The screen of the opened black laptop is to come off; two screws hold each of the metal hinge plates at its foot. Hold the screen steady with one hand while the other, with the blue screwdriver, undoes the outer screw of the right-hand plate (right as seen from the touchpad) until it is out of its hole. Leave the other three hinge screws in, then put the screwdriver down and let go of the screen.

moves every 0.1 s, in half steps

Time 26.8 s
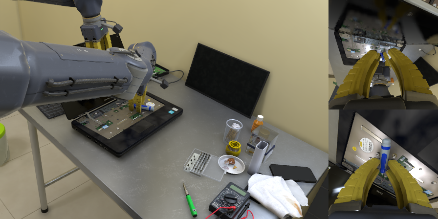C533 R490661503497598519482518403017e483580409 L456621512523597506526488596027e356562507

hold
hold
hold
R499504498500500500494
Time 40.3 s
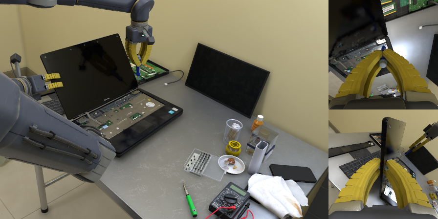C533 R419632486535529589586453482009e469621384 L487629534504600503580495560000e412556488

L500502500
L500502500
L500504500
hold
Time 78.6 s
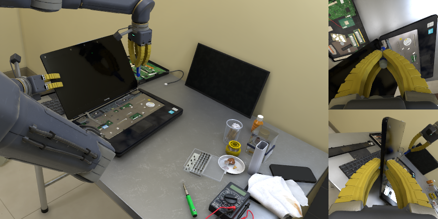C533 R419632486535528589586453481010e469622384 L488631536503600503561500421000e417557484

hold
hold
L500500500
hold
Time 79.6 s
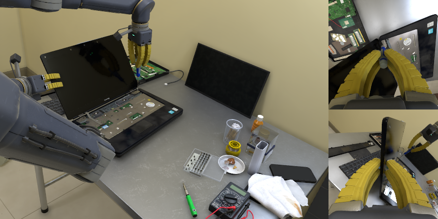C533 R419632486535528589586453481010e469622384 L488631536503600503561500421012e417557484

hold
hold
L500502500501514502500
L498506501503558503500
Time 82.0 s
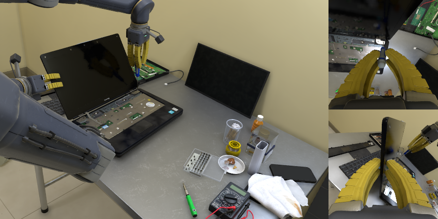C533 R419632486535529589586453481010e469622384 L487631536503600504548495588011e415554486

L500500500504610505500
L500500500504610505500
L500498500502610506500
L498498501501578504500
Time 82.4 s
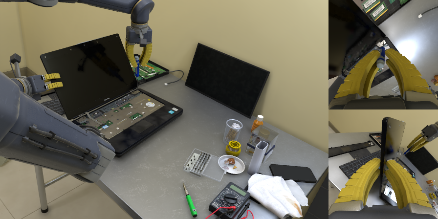C533 R419632486535528589586453481010e469622384 L487631536503600504597496523011e416553486

L501500498500534500500
L500500500500508500500
hold
hold
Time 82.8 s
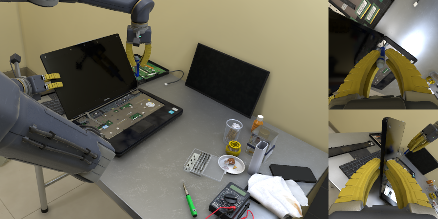C533 R419632486535529589586453481010e469622384 L487631536503600503600497508011e416553485

hold
L500500500500500500489
hold
hold
hold
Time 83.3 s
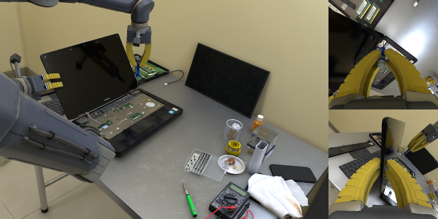C533 R419632486535528589586453481010e469622384 L487631536503600503600497508003e416553485

hold
hold
hold
hold
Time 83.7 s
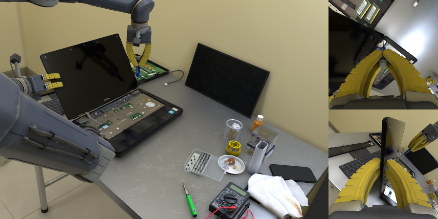C533 R419632486535528589586453481010e469622384 L487631536503600503600497508000e416553485

L500504500
L500508500
L500512500500478500500
L500512500497434497500
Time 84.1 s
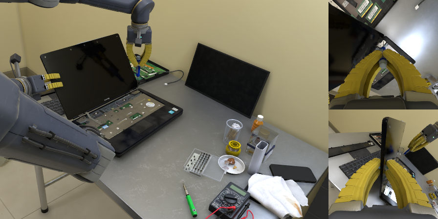C533 R419632486535528589586453481010e469622384 L487631536503600504598496521000e417554485

L500510500496400495500
L498510501497386497500
L500510500497382497500
L499510498496382495500
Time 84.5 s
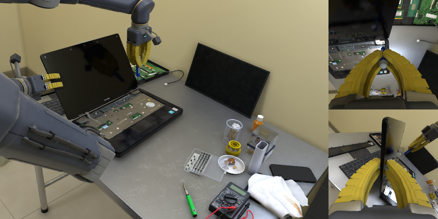C533 R419632486535528589586453481010e469622384 L487631536503600504549495587000e417554485

L498510499494382495500
L498510501494382495500
L502510499495382497500
L500510500497380497500
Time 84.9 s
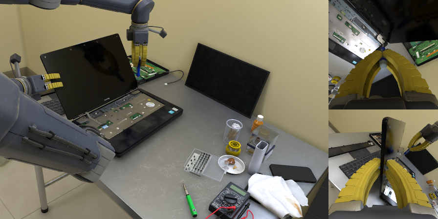C533 R419632486535528589586453481010e469622384 L487631536503600503465498594000e417555484

L499510498497382497500
L498508501496384495500
L498508501496386495500
L498510499495388497500
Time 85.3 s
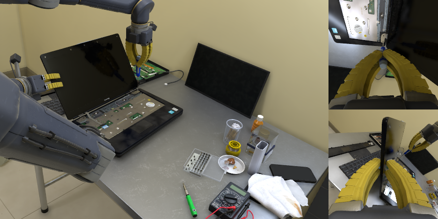C533 R419632486535528589586453481010e469622384 L487631536504600504406502535000e416555485

L499510498495388497500
L501508498497386497500
L498508501497386497500
L498508501496386495500e498514499
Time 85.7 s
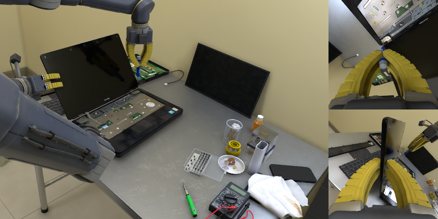C533 R419632486535528589586453481010e469622384 L487631536503600504412505453000e417555485

L498508499494386495500
L498508499495388497500
L499510498497388497500
L499510498497386497500
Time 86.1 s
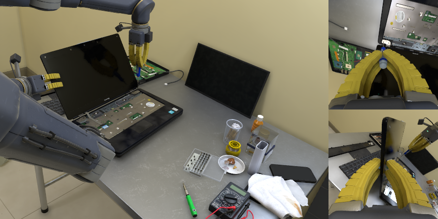C533 R419632486535528589586453481010e469622384 L488631536503600504476505403000e416557485

L496508501494382495500
L499508498494380495500
L499508498495384497500
L499508498498422499500
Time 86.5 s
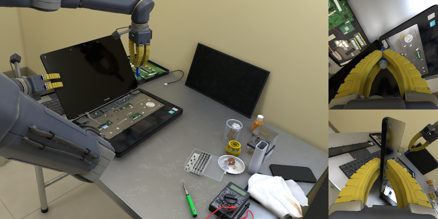C533 R419632486535528589586453481010e469622384 L487631536503600503556501417000e416557484

L500508500499468498500
L498508501500492500500
hold
hold
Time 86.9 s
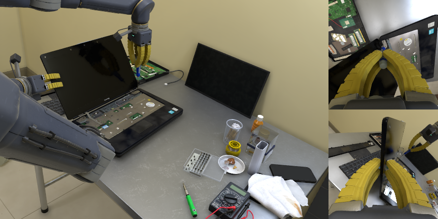C533 R419632486535528589586453481010e469622384 L487631536503600504562501421000e416557485

L500500500
hold
hold
hold
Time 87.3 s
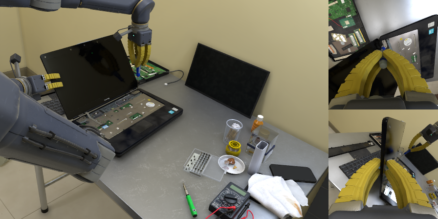C533 R419632486535528589586453481010e469622384 L487631536503600504562501421000e416557484

L500500500
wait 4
L500500500500500500510
L500500500500500500504
hold
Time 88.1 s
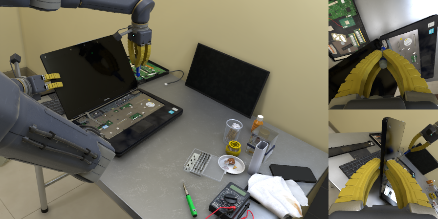C533 R419632486535528589586453481010e469622384 L487631536503600504562501421000e416557485

hold
hold
hold
L500502500500522500500
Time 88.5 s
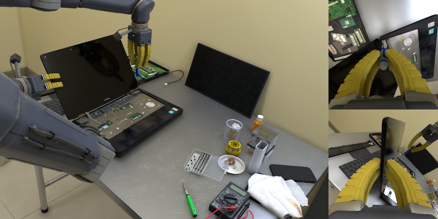C533 R419632486535528589586453481010e469622384 L487631536503600504560501420011e416557485

L500506500501566502500
L498508501503598503500
L500504500503610503500
L498500501503612503500
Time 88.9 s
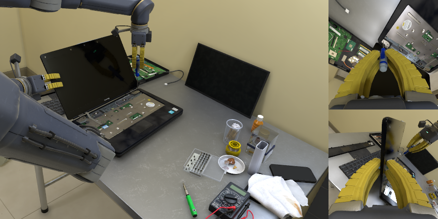C533 R419632486535528589586453481010e469622384 L487632536503600503493503400011e417557484

L502498499503614503500
L500498500505614503500
L500498500505612503500
L498500501506612505500
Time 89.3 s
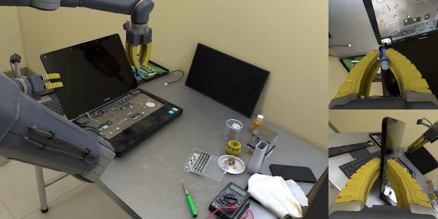C533 R419632486535528589586453481010e469622384 L487632536504600503420505440011e416556485

L500500500504612505500
L502500499503612503500
L500498500503612503500
L498498501503612503500
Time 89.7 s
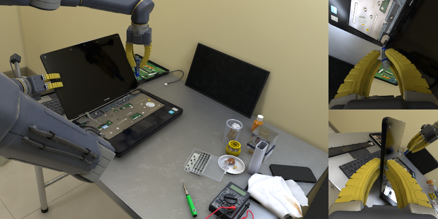C533 R419632486535528589586453481010e469622384 L487632536503600503402502520011e417556485

L500498500503612503500
L500498500503612503500
L500498500503612503500
L500498500505612503500
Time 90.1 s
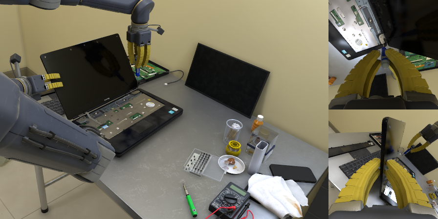C533 R419632486535528589586453481010e469622384 L487631536503600503449499586011e417555485

L500498500505612503500
L500500500503612503500
L502500499504614505500
L502500499504614505500
